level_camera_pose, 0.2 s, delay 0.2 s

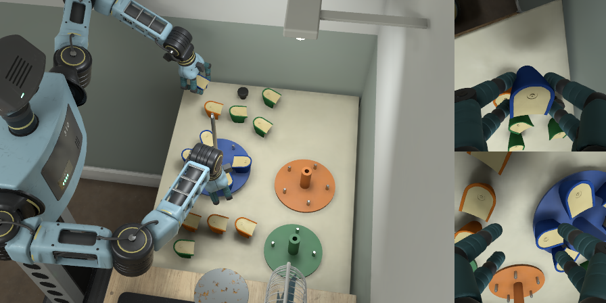R -80 1414 800, 8 98 19, -34 -15 93, 60, tips 19 -38 131, 19 38 131, -19 38 131, -19 -39 131. L -144 1435 1198, 21 97 10, 44 -18 88, 27, tips 19 22 129, 19 -22 130, -19 -27 131, -19 26 131. Base. Camera 1537, -3 84 54, 100 4 0
R480854450508598519466485593060t500500500i500500500m500500500r500500500 L464859550521597510544482588027t500500500i500500500m500500500r500500500 B500500500

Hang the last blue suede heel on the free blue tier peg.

R497863430519597513530481594060 L477854525521597491595481525012t500478490i500536480m500543475r500458477
